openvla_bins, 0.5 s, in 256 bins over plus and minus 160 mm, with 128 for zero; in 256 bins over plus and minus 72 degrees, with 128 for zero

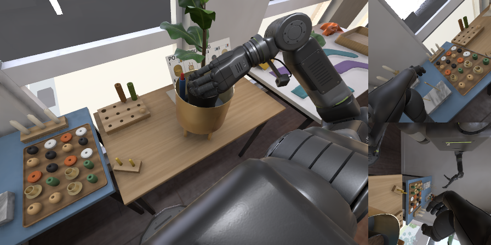R 46 -102 437, -65 4 76, -53 69 -49, 30, tips 14 24 124, 20 69 125, 4 69 125, -13 70 122, -28 72 109. L -548 210 257, -1 60 80, 36 74 -56, 96, tips 14 31 112, 21 -124 112, 4 -125 113, -13 -125 110, -29 -121 89. Base. Head -36 52. Camera 679, 1 -60 -80

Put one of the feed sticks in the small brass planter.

30 143 93 121 137 126 81 128 128 128 128 128 128 128 128 128 128 128 128 128 128 128 128 128 128 128 128 128 255 128 128 128 128 128 128 128 128 128 128 128 128 128 128 128 128 128 128 128 128
